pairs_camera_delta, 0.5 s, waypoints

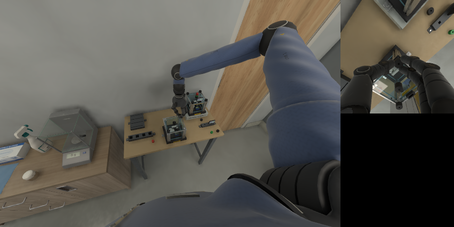R 73 6 922, 6 69 72, 81 39 -44, 11, tips 0 -17 175, 15 17 177, -15 15 177. Base. Head -14 48. Camera 858, 0 -66 -75

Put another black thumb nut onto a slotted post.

position x=+3 y=-1 z=+3 rotation rx=+0.4 ry=+37.4 rz=+42.1 grip=-11 thumb thumb_x=+0 thumb_y=+21 thumb_z=-10 index index_x=+0 index_y=-20 index_z=-8 middle middle_x=+0 middle_y=-18 middle_z=-7 | base forward=+0 left=+0 turn_left=+0.0 | head pan=+0.1 tilt=+0.0
